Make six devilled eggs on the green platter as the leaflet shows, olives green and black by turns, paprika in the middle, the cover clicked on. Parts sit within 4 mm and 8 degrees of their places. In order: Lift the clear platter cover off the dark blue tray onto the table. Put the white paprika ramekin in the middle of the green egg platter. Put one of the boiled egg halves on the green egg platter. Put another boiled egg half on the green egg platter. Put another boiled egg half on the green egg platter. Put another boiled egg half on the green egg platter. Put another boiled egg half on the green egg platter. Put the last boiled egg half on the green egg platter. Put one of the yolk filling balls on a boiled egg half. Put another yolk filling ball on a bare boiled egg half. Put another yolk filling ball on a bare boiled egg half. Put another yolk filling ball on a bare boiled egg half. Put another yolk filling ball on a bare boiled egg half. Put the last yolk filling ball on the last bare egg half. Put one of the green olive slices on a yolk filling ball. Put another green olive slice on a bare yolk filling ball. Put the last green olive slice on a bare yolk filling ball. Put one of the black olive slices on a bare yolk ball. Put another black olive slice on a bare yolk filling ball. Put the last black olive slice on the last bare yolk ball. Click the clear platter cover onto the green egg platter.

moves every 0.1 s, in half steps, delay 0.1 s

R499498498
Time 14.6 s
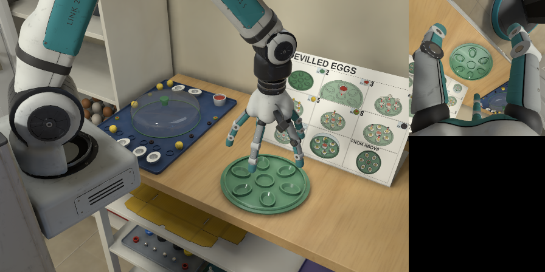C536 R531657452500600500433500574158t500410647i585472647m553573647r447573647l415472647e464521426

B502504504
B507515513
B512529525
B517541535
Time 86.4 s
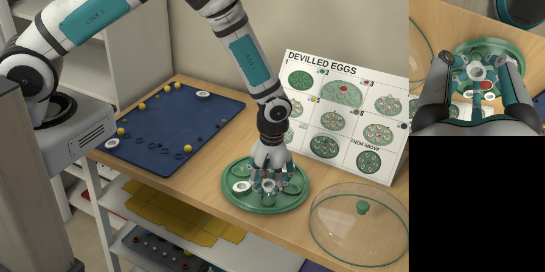C536 R535701467500600500471500596043t500469647i525492648m516522647r481525647l475492647e481552460

hold
hold
hold
R497520497500498500500
R497540497500496500500
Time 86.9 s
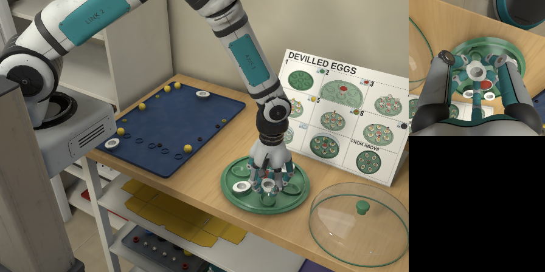C536 R535701467500600500471500596043t500469647i525492648m516522647r481525647l475492647e481552460

R497540497
R499526498t500502499i496501498m498497498r503497498l503501498
R496512498t500501499i499500499m499499499r501499499l501500499
Rt500499500i501500500m500501500r500501500l499500500
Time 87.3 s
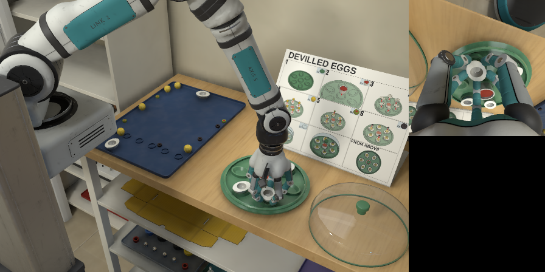C536 R535708467500600500470500595043t500469647i525492648m516522647r481525647l475492647e485558460

Rm500501500
Rt500499500i501500500m500501500r499501500l499500500
Rt500499500m501501500r499501500l499500500
Rt500497500i503499500m502503500r498503500l497499500
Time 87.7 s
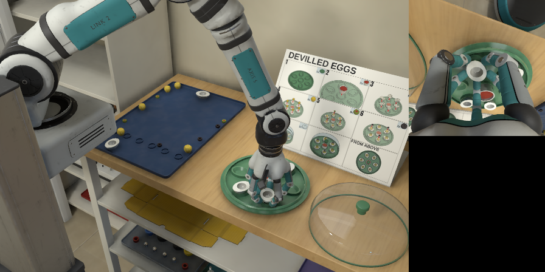C536 R535710467500600500470500595046t500468647i526492648m516523647r480527647l474491647e485558460

Rt500495500i506498500m504506500r498504500l493498500
Rt500497500i507497500r499502500
Rt500499500i505498499
Rt500501500r501499500
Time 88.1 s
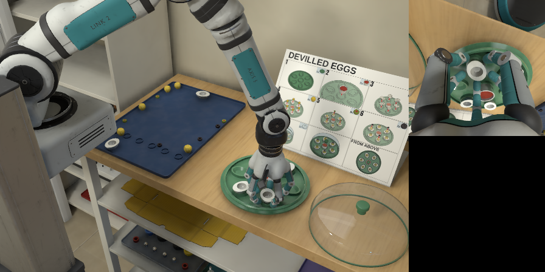C536 R535710467500600500470500595055t500464647i531490647m519527647r479530647l469490647e485558460

hold
hold
R496474501
R487452506t500498500i502500500m501501500r499501500l498499500
R457448523t500497500i503499500m502502500r498502500l497499500
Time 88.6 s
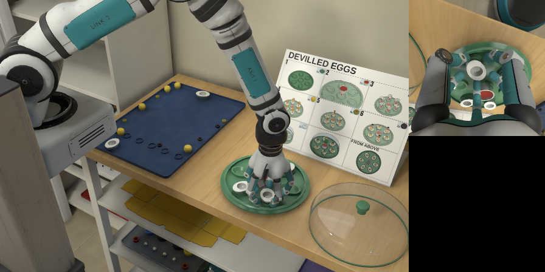C536 R535709467500600500470500595055t500465647i533489647m521529647r479529647l467489647e484557460

R426456540l497499500
R411470552500498500500
R407482553498498501500
R404490553498498501500
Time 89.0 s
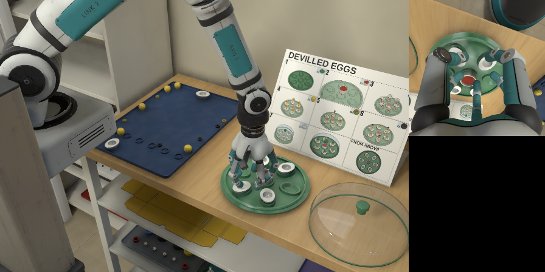C536 R524699473500600500470500595059t500462647i536488647m522530647r478530647l464488647e476545465

R404494553
R404496553
R404498553498498501500
R404498553
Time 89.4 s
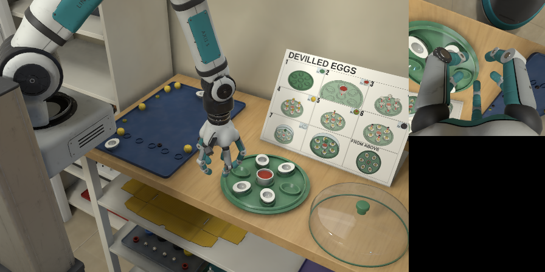C536 R501697487500600499468501595060t500462647i536488647m522531647r478531647l464488647e467539474

R404498553500498503500
R405498552
R405500552501498502500
R404500553
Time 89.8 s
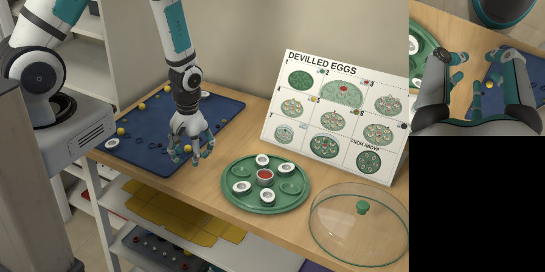C536 R480697499499600498467502594060t500462647i536488647m522531647r478531647l464488647e458536485

R404498553500498503500
R405498552
R407500553498498501500
R407500553
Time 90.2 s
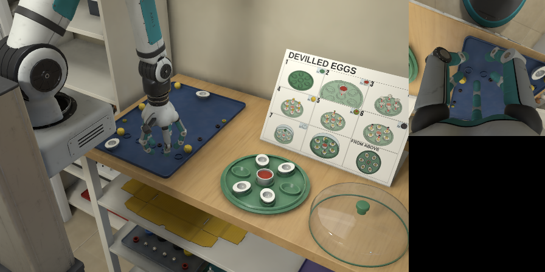C536 R459697511499600497466502594060t500462647i536488647m522531647r478531647l464488647e446535496

R405500552501498502500
R405500552501498502500
R407500553500498503500
R407506553500498503500
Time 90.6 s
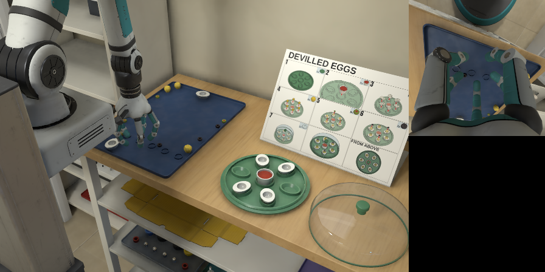C536 R439697524499600496464503593060t500462647i536488647m522531647r478531647l464488647e431535506

R411512552
R431518539
R456522526
R479516512
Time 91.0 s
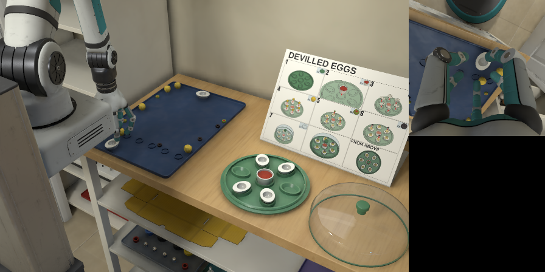C536 R420700534499600496464504593060t500462647i536488647m522531647r478531647l464488647e417538513

hold
hold
R502498499
hold
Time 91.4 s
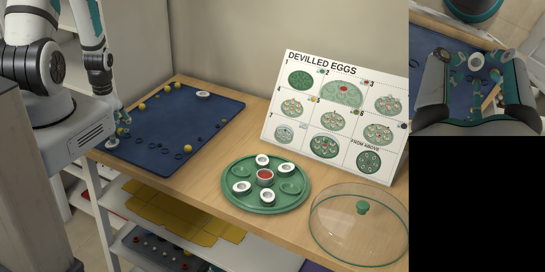C536 R418702536498600496464503593060t500462647i536488647m522531647r478531647l464488647e416540515

hold
R503498497
hold
R503498497
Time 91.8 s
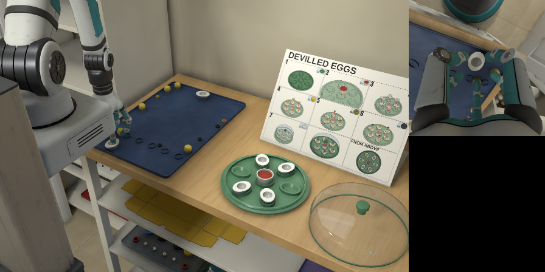C536 R418702536498600496464503593060t500462647i536488647m522531647r478531647l464488647e416540515

hold
hold
hold
R499520496
R498538494500502500500
